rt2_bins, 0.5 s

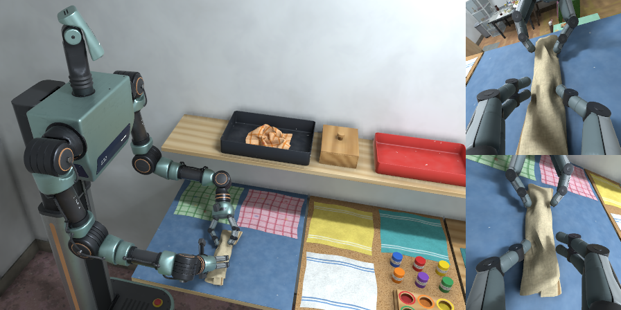R 487 -45 824, 23 73 -64, 94 0 34, 39, tips 0 -29 146, 12 27 147, -12 27 147. L 485 58 823, 22 -75 -62, -94 0 -34, 39, tips 0 29 146, 12 -28 147, -12 -28 147. Base. Camera 754 -1015 1975, -18 80 -56, 97 23 2

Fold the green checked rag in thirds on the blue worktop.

0 124 128 140 128 128 128 144 128 126 128 128 129 128 128 128 128 124 128 139 128 128 128 145 128 130 128 128 126 128 128 127 128 128 128 128
